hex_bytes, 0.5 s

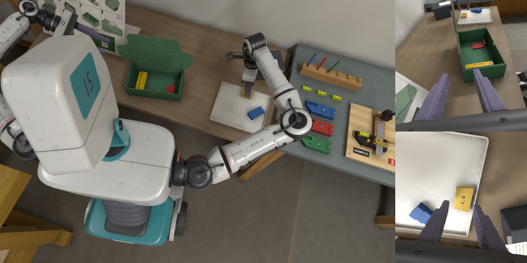R 264 869 539, 17 98 -6, 32 0 95, 46. L -340 782 668, 86 50 -11, -13 0 -99, 46. Base. Camera 929, 4 93 36, 100 -5 0

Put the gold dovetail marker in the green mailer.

8787FB9C7800800800A4F800800800800800800A3D800800800
